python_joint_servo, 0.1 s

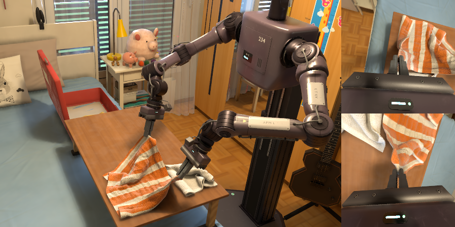R joints 48 31 -55 84 -69 -36 9, 567 -96 915, 30 22 -93, 89 28 35, 4. L joints 43 51 -61 100 -49 -42 116, 561 199 915, 52 -7 -85, 8 -99 13, 4. Torso joints 821. Base. Camera 1109 1070 1751, -42 -76 -49, -89 45 6
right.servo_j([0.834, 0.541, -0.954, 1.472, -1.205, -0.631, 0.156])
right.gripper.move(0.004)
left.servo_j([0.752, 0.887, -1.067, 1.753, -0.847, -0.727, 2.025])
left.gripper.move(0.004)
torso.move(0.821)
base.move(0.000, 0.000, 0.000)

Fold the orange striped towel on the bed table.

right.servo_j([0.815, 0.580, -0.931, 1.530, -1.182, -0.629, 0.173])
right.gripper.move(0.002)
left.servo_j([0.715, 0.912, -1.008, 1.781, -0.839, -0.706, 2.155])
left.gripper.move(0.006)
